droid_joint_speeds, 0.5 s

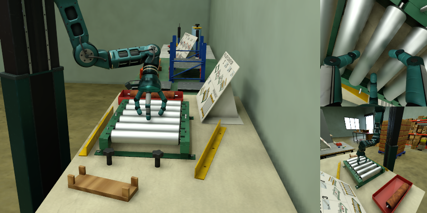R joints -53 8 87 -43 -109 -77, 336 199 99, 5 -6 -100, -50 86 -8, 78, tips 0 -46 153, 43 25 153, -40 23 152. Torso joints 834. Base. Camera 1077 -814 551, -53 78 -32, 82 57 1

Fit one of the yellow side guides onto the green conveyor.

[0.00, 0.00, 0.14, -0.04, -0.10, -0.10, 0.49, 0.000, 0.000, 0.000, 0.000, 0.000, 0.000, 0.000, 0.000, 0.000, 0.000, 0.000, 0.000, 0.000]
